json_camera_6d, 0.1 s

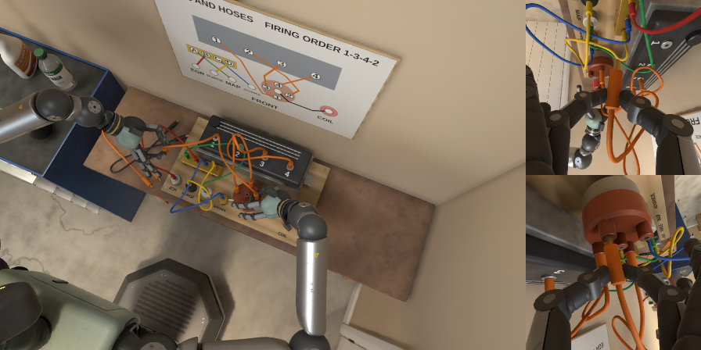R -18 62 1178, -54 -21 81, -73 61 -33, 6, tips 0 -10 141, 23 77 145, 0 13 146, -23 78 145. L -293 -78 1103, 63 35 69, 33 -93 17, 7, tips 0 13 143, 23 -87 142, 0 -12 146, -23 -78 145. Base. Camera 1309, 0 -29 -96
{"right": {"position": [-0.018, 0.062, 1.178], "rotation": [0.424, 0.766, 0.483, -0.725, 0.607, -0.326], "gripper": 0.006, "thumb": [0.000, -0.010, 0.141], "index": [0.023, 0.077, 0.145], "middle": [0.000, 0.013, 0.146], "ring": [-0.023, 0.078, 0.145]}, "left": {"position": [-0.293, -0.078, 1.103], "rotation": [-0.703, -0.122, 0.700, 0.328, -0.930, 0.167], "gripper": 0.007, "thumb": [0.000, 0.013, 0.143], "index": [0.023, -0.087, 0.142], "middle": [0.000, -0.012, 0.146], "ring": [-0.023, -0.078, 0.145]}, "base": [0.000, 0.000, 0.000]}

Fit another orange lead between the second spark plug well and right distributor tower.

{"right": {"position": [-0.016, 0.068, 1.192], "rotation": [0.423, 0.769, 0.478, -0.726, 0.604, -0.329], "gripper": 0.000, "thumb": [0.000, 0.023, 0.118], "index": [0.023, 0.078, 0.145], "middle": [0.000, -0.042, 0.094], "ring": [-0.023, 0.079, 0.145]}, "left": {"position": [-0.293, -0.078, 1.103], "rotation": [-0.703, -0.122, 0.700, 0.328, -0.930, 0.167], "gripper": 0.000, "thumb": [0.000, -0.022, 0.121], "index": [0.023, -0.089, 0.140], "middle": [0.000, 0.041, 0.091], "ring": [-0.023, -0.078, 0.145]}, "base": [0.000, 0.000, 0.000]}
